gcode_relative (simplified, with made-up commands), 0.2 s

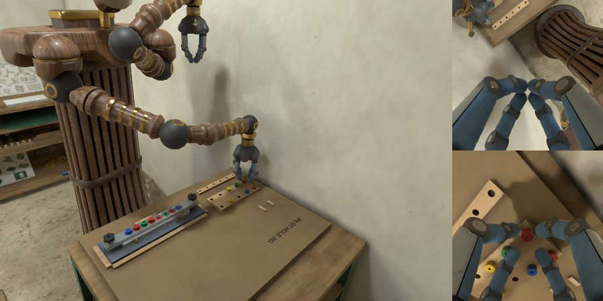R 570 313 80, 0 0 -100, 98 -20 0, 41, tips 0 -30 179, 30 0 178, 0 30 178, -30 0 179. L 289 254 621, 0 0 -100, 0 -100 0, 10, tips 0 14 179, 14 0 178, 0 -15 179, -14 0 178. Base. Camera 1169 -782 867, -49 74 -46, 82 57 4

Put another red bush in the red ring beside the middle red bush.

T1 G91 G1 X0.7 Y-0.6 Z0.2 A0.0 B0.0 C0.0 S41.4
T2 G91 G1 X0.0 Y0.0 Z0.0 A0.0 B0.0 C0.0 S9.8
